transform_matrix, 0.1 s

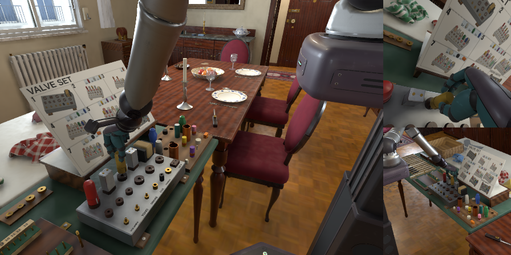R 596 138 156, 0 0 -100, 94 -34 0, 20, tips 15 30 124, 23 62 125, 5 67 125, -10 43 56, -22 42 51. Base. Camera 183 541 558, 34 -81 -49, -92 -40 2
matrix: 0.344 0.939 0.001 0.596 0.939 -0.344 0.001 0.138 0.001 0.001 -1.000 0.156; gripper: 0.020; thumb: 0.015 0.030 0.124; index: 0.023 0.062 0.125; middle: 0.005 0.067 0.125; ring: -0.010 0.043 0.056; little: -0.022 0.042 0.051
base: 0.000 0.000 0.000

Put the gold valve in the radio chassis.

matrix: 0.343 0.939 0.002 0.596 0.939 -0.343 0.003 0.136 0.003 0.001 -1.000 0.156; gripper: 0.005; thumb: 0.015 0.043 0.120; index: 0.023 0.059 0.124; middle: 0.005 0.057 0.121
